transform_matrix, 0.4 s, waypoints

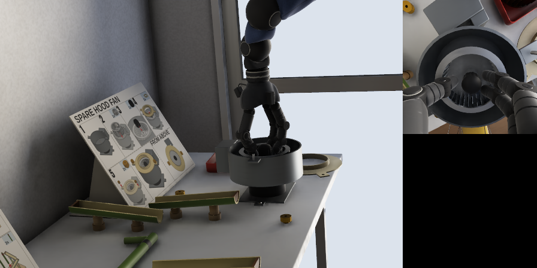R 730 -276 923, 0 -1 -100, -42 -91 1, 42, tips 0 -33 177, 15 31 178, -15 32 178. Base. Camera 38 1237 1412, 48 -84 -26, -87 -48 -9
matrix: 0.908 -0.419 -0.001 0.730 -0.419 -0.908 -0.009 -0.276 0.003 0.008 -1.000 0.923; gripper: 0.042; thumb: 0.000 -0.033 0.177; index: 0.015 0.031 0.178; middle: -0.015 0.032 0.178
base: 0.000 0.000 0.000

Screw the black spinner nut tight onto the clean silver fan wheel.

matrix: 0.928 0.372 -0.004 0.728 0.372 -0.928 -0.007 -0.276 -0.006 0.005 -1.000 0.924; gripper: 0.030; thumb: 0.000 -0.027 0.177; index: 0.015 0.026 0.178; middle: -0.015 0.022 0.178
